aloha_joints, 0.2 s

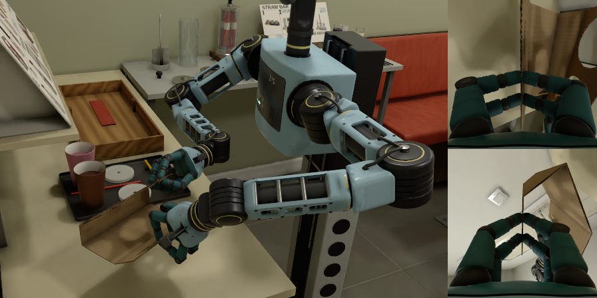R joints 57 9 -95 110 -33 -62 -54, 434 192 200, 77 64 0, -39 48 -78, 0, tips 19 -5 130, 19 6 130, -19 5 130, -19 -6 130. L joints 65 101 -77 118 -58 42 -50, 444 327 145, 45 -54 -71, 46 -55 70, 0, tips 19 6 107, 19 -6 108, -19 -6 108, -19 6 107. Torso joints 687. Base. Camera 544 1107 769, -24 -85 -47, -97 24 5
[1.128, 1.755, -1.345, 2.062, -1.019, 0.738, -0.870, 0.00, 0.019, 0.006, 0.107, 0.019, -0.006, 0.108, -0.019, -0.006, 0.108, -0.019, 0.006, 0.107, 0.999, 0.166, -1.654, 1.924, -0.578, -1.081, -0.934, 0.00, 0.019, -0.005, 0.130, 0.019, 0.006, 0.130, -0.019, 0.005, 0.130, -0.019, -0.006, 0.130, 0.687, 0.000, 0.000, 0.000]

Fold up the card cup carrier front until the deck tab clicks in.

[1.124, 1.720, -1.284, 2.067, -1.143, 0.820, -0.716, 0.00, 0.019, -0.005, 0.098, 0.019, 0.011, 0.090, -0.019, 0.010, 0.091, -0.019, -0.010, 0.093, 1.048, 0.143, -1.713, 1.906, -0.569, -1.115, -1.076, 0.00, 0.019, 0.018, 0.115, 0.019, -0.031, 0.099, -0.019, -0.031, 0.099, -0.019, 0.031, 0.100, 0.687, 0.000, 0.000, 0.000]
